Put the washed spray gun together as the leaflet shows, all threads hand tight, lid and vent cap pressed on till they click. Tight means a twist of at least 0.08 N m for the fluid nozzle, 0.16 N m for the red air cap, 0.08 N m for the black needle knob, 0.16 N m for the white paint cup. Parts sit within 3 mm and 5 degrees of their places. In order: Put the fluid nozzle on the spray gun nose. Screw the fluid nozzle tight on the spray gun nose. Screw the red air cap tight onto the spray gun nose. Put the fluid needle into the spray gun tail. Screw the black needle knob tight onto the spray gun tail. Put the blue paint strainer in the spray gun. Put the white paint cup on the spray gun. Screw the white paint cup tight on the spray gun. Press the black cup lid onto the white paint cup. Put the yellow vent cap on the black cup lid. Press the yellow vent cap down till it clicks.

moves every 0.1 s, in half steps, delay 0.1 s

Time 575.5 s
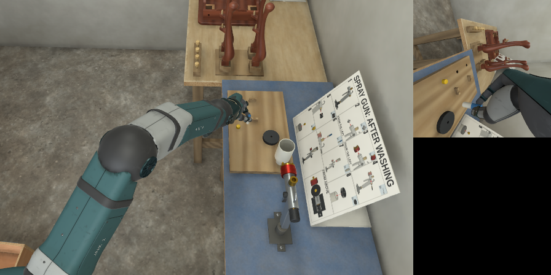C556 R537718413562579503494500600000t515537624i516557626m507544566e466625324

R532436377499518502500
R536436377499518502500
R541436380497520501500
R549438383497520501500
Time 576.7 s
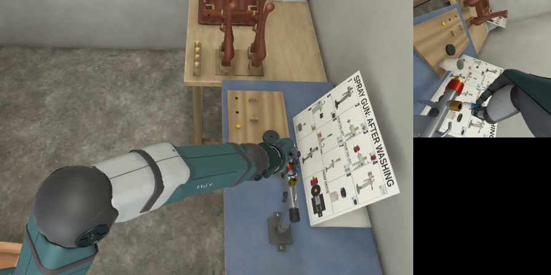C556 R559691352559579482529499596000t515537624i516557626m507545565e460601291

hold
R501502498
R501508498
R501516498501500498500
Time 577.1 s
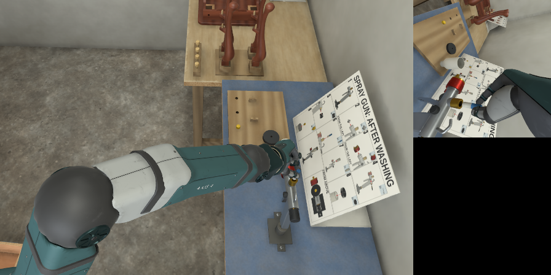C556 R559691351559578482529500596000t515537624i516557626m507545565e460601291

R500522500
R500524500499500497500
R498522499t502507498
R498520499
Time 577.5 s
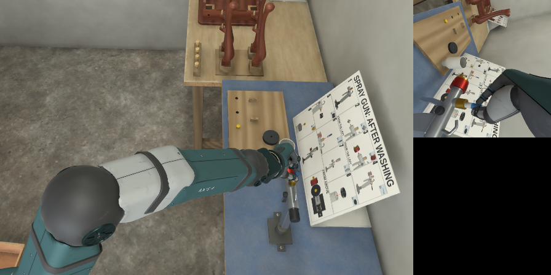C556 R560695351560578482529499596000t515537624i516557626m507545565e462602292

R500514500500500500500
hold
hold
Rt501505498i501495498
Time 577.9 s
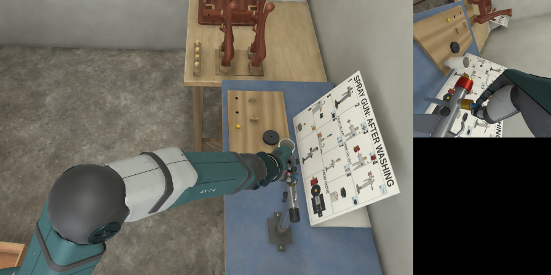C556 R560698351561577482529499596000t516537624i516557626m507545565e463602293

Rt500502500i500498500
Rt500499500i500501500
Rt500497500i500503500
Rt500495500i499505500
